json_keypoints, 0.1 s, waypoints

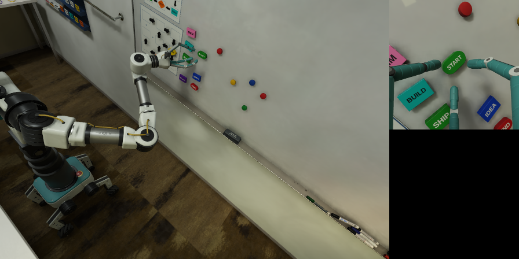R 798 -327 1224, 91 -41 0, -16 -37 -91, 50, tips 0 -31 199, 28 16 200, -27 16 199. Base. Camera 22 -830 1819, 55 26 -79, 63 -76 19
{"arm": {"points": [688.6, -278.1, 1223.9, 803.9, -314.0, 1256.4, 792.4, -340.2, 1192.3], "thumb": [0.0, -31.5, 199.3], "index": [27.6, 15.7, 199.6], "middle": [-27.0, 15.7, 199.4]}, "base": [0.0, 0.0, 0.000]}

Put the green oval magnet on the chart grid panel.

{"arm": {"points": [692.4, -285.0, 1228.9, 808.9, -319.0, 1258.6, 793.9, -351.3, 1198.4], "thumb": [0.0, -31.0, 199.2], "index": [27.7, 15.7, 199.6], "middle": [-26.9, 16.2, 199.3]}, "base": [0.1, 0.0, 0.000]}
